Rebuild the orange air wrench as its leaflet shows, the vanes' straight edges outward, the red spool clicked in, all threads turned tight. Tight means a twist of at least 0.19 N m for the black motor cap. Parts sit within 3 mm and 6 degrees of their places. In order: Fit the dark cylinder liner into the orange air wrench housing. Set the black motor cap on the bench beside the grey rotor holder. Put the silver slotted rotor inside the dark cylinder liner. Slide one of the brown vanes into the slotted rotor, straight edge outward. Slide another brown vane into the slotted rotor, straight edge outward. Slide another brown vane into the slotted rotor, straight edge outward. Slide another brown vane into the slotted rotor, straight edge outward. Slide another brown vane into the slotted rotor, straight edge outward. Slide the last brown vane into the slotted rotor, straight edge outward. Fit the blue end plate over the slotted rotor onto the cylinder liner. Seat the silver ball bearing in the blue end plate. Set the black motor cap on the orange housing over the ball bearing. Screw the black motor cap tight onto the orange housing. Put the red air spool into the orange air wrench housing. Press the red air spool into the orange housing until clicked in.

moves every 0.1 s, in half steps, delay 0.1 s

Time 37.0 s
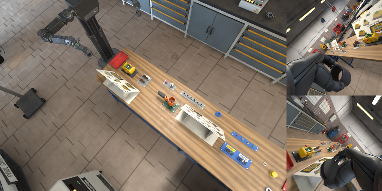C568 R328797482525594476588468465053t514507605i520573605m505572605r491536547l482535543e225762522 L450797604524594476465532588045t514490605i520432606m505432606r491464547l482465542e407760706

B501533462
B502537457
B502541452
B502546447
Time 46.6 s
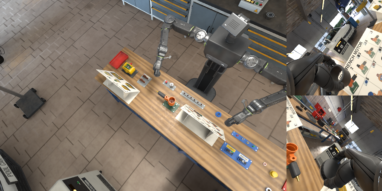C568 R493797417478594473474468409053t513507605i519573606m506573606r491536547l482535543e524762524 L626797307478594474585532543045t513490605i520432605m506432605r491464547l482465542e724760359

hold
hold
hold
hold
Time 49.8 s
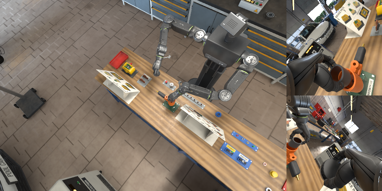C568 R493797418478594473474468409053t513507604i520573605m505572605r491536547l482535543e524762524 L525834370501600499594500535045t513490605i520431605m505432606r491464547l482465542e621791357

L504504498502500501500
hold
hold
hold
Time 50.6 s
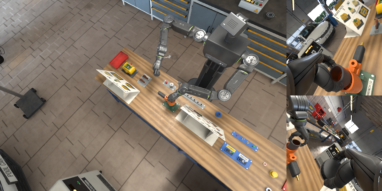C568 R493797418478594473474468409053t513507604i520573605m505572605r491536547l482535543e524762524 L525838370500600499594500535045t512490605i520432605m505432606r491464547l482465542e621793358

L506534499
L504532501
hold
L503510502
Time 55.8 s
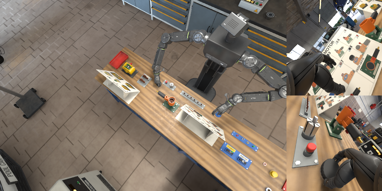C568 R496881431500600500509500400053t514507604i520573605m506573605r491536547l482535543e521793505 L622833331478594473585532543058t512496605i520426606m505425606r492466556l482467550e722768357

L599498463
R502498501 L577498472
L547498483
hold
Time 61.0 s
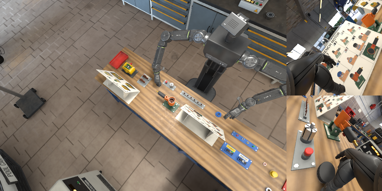C568 R497874431500600500509500400053t513494604i513583605m505537563r491534555l482533550e520787508 L639833324479594474585531543058t512496605i520426606m505425606r492466556l482467550e728758364

R587432478t500511500i500489500
R610434472498500499500t500509500i500489500
R624440469t500511500i500488500
R626456469t500511500i500490500
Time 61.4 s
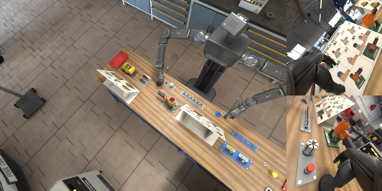C568 R510864427499600500509500400029t513510605i513566606m505537563r491534555l482533550e520781512 L639833324478594474585531543058t512496605i520426606m505425606r492466556l482467550e728758364

R618472471t500509500
R589502478t500501499i500495499m500500499
R557526487t501507498i501490498m500500498r500500498l500500498
R528540494t500502499i500498499m500500499r501500500l501500500
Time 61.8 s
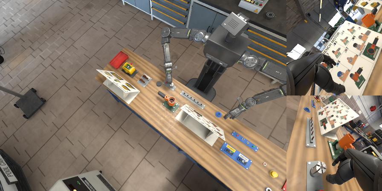C568 R527860423499600500509500400016t513519605i513558605m505536563r491534555l482533550e520782512 L639833324478594474585531543058t512496605i520426606m505425606r492466556l482467550e728758364

R510542499t500508499i500494499m500500499r500500499l501500499
R503530502t499499501i499505501m500500501r500500501l500500501
R501516503
Rl500500501
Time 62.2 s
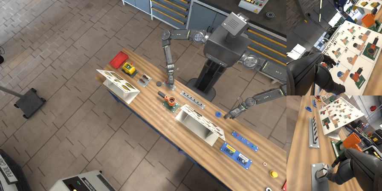C568 R530866422500600500509500400010t513523604i513554605m505536562r492534555l482533550e520787510 L639833324479594474585531543058t512496605i520426606m505425606r492466556l482467550e728758364

hold
hold
R503500499
R503502499t500504500i500498500
Rt500506500i500496500
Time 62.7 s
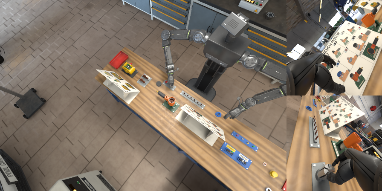C568 R530867422500600500509500400014t512521605i513557605m505536562r492534555l482533550e520787510 L639833324478594474585531543058t512496605i520426606m505425606r492466556l482467550e728758364

Rt500506500i500496500
Rt500505500i500496500
R500498500t500505500i500495500
Rt500505500
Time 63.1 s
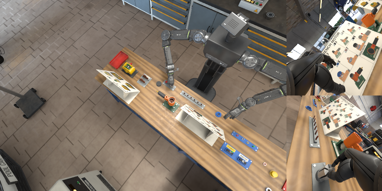C568 R530867421500600500509500400006t513527605i513554605m505536562r492534555l482533550e520788510 L639833324478594474585531543058t512496605i520426606m505425606r492466556l482467550e728758364

Rt500501500i500495500
Rt500500499i501495500
R502500501t500506498i500496499
Rt501511497i501493497m500500498r500500498l500500498
R501498503t501515496i501490496m500500497l501500498
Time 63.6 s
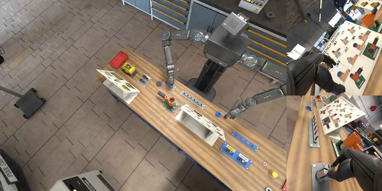C568 R530867421500600500509500400002t513529605i513549606m505537562r492534555l482533550e520788509 L639833324478594474585531543058t512496605i520426606m505425606r492466556l482467550e728758364

R501488503i502490496r500500497
R502478501m500500497l501500498
R502468501t501512496i502489496r500500498
R503462499m500500497r500500498l500500498
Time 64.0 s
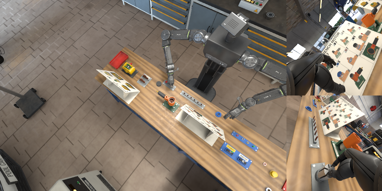C568 R530865421500600500509500400000t512530605i514550606m505537559r492534553l483533547e520787510 L638833324479594474585531543058t512496605i520426606m505425606r492466556l482467550e728758364

R501446491
R500432478m500500497r500500498l500500498
R497414455
R495400432m500500498r500500498l500501498e480492458
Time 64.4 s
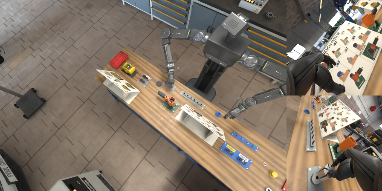C568 R530857419500600500508500400000t512530605i513550606m505537556r492534550l482533545e520784511 L639833324478594474585531543058t512496605i520426606m505425606r492466556l482467550e728758364

R493394409e474500437
R494394397m500501498r500501498
R494400390
R494406386
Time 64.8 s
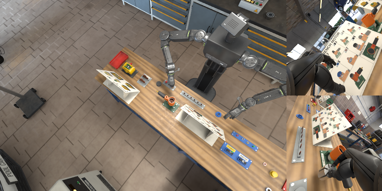C568 R528839402500600500509500400001t512530605i513550606m505538553r492534548l482534544e515784498 L639833324479594474585531543058t512496605i520426606m505425606r492466556l482467550e728759364

R492412382500500500500
R492420379
R491434376
R491456381
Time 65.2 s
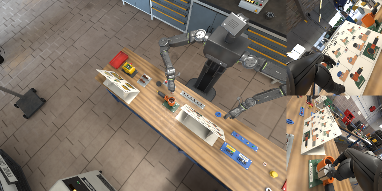C568 R527826382500600501509501400001t512530605i513550606m505538553r492534548l482534544e513786479 L639833324479594474585531543058t512496605i520426606m505425606r492466556l482467550e728758364

R495490410
R498516446497500501500
R499524480
hold
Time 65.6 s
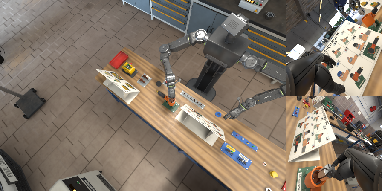C568 R526825370501600501509501400001t512530605i513550606m505538553r492534548l482534544e514787467 L639833324479594474585531543058t512496605i520426606m505425606r492466556l482467550e728758364

hold
hold
hold
Rt503511496r499501499l500501499
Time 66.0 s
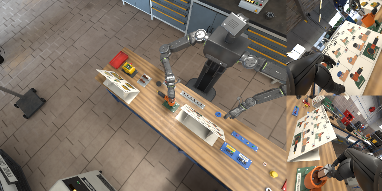C568 R526827370500600500509500400001t512530605i513550606m505538553r492534548l482534544e515788467 L639833324478594474585531543058t512496605i520426606m505425606r492466556l482467550e728758364

hold
R501500503 L501498503
R499508504498504499500
R499520504498508499500
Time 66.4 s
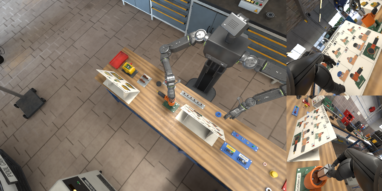C568 R526827369500600500509500400001t514530605i513550605m505538553r491535547l482535543e515788467 L639833324478594474585531543058t512496605i520426606m505425606r492466556l482467550e728758364

R499530504
R501536503
R501538503t500511496r500501500
R501538503e504510501
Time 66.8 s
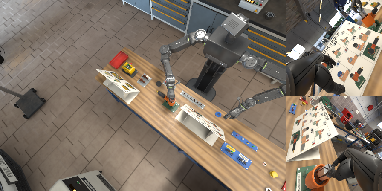C568 R525833370501600499505499400001t514530605i513550605m505538553r491535547l482535543e516791468 L639833324478594474585531543058t512496605i520426606m505425606r492466556l482467550e728758364

R502536504
R502532504
R502522504
hold
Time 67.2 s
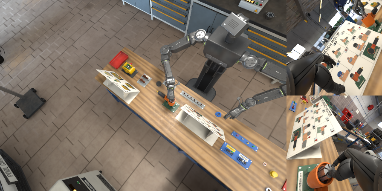C568 R526839370501600499505499400001t513530604i513550605m505538553r491536547l482535543e516793468 L639833324478594474585531543058t512496605i520426606m505425606r492466556l482467550e728758364

hold
hold
hold
R501506503
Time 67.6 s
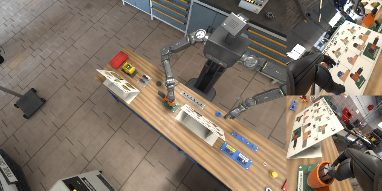C568 R526840370501600499505499400001t513530604i513550605m505538553r491536547l482535543e516793468 L639833324478594474585531543058t512496605i520426606m505425606r492466556l482467550e728758364

R501518503
R501528503
R501530503
R501528503
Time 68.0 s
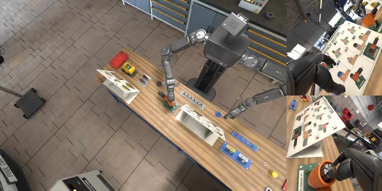C568 R526844370501600499505499400001t513530604i513550605m505538553r491536547l482535543e517795468 L639833324478594474585531543058t512496605i520426606m505425606r492466556l482467550e728758364

R501524503
R501522503
R501518503
R501512503
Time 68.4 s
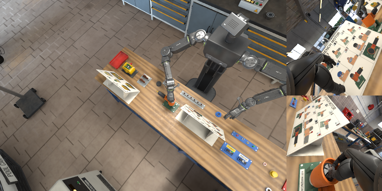C568 R526848370501600499505499400001t513530604i513550605m505538553r491536547l482535543e518796467 L639833324478594474585531543058t512496605i520426606m505425606r492466556l482467550e728758364

hold
hold
hold
Rt501506499i501494498
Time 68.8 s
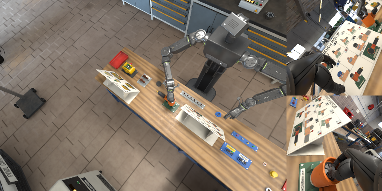C568 R526849370501600499505499400001t513530604i513550605m505538553r491536547l482535543e518797467 L639833324478594474585531543058t512496605i520426606m505425606r492466556l482467550e728758364

R501496503t500501500i500499500
R501494503t500499500i500501500
R501494503t500499500i500502500
Rt500498499i500502499
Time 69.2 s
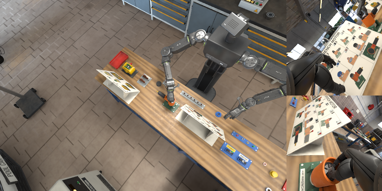C568 R526849370501600499505499400004t513528605i513551606m505538553r491536547l482535543e518797467 L639833324478594474585531543058t512496605i520426606m505425606r492466556l482467550e728758364

Rt500498500i499503500
R501498503t500496500i499504500m500499503r500498502l500500502
Rm500498504r500498503l500499503
Rm500499506r500499506l500498505
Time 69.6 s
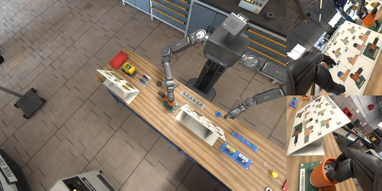C568 R526848370501600499505499400008t513525605i513554605m505537554r491535548l482535544e518797467 L639833324478594474585531543058t512496605i520426606m505425606r492466556l482467550e728758364

Rm500500505r500499504
R501488503t500501500i500498500l500500503
R501472503m500501503r500500502l501500501
R503452507498504499500m500500502r500500502l501500501
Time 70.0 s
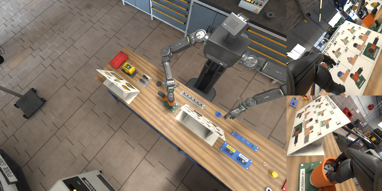C568 R526847370501600499505499400008t513525605i513554606m505537560r491534553l482533549e518796467 L639833324478594474585531543058t512496605i520426606m505425606r492466556l482467550e728758364

R511442512499510497500m500500502l501500501
R530450527501520496500i500499500l500500501
R557476548500530493500r500500501l500500501
R580510563499538490500
